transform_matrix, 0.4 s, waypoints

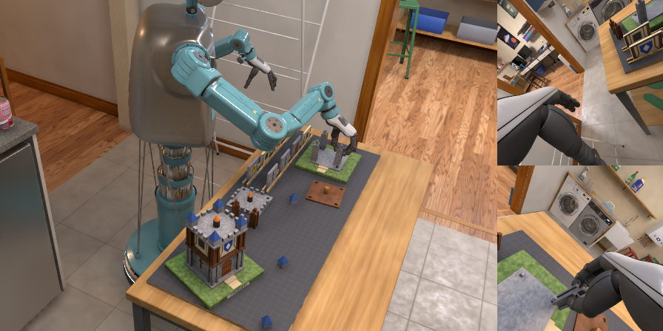R 586 -222 119, -1 0 -100, 84 -54 -1, 16, tips 15 31 124, 24 61 125, 7 61 125. L 353 284 107, -4 0 -100, -100 0 4, 96, tips 15 12 123, 21 -106 124, 4 -106 125. Base. Camera 51 -1659 1059, 12 81 -57, 99 -9 7
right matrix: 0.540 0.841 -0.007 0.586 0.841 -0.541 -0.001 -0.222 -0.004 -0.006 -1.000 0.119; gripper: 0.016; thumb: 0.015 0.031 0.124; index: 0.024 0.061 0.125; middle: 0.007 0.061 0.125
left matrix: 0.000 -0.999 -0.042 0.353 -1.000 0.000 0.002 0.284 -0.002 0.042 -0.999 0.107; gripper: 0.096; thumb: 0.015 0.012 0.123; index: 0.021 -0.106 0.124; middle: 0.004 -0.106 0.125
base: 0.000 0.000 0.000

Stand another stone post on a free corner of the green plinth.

right matrix: 0.540 0.842 -0.003 0.589 0.842 -0.540 0.002 -0.215 0.000 -0.003 -1.000 0.117; gripper: 0.001; thumb: 0.015 0.038 0.122; index: 0.023 0.058 0.124; middle: 0.006 0.056 0.123
left matrix: 0.000 -0.999 -0.043 0.353 -1.000 0.000 0.001 0.284 -0.001 0.043 -0.999 0.107
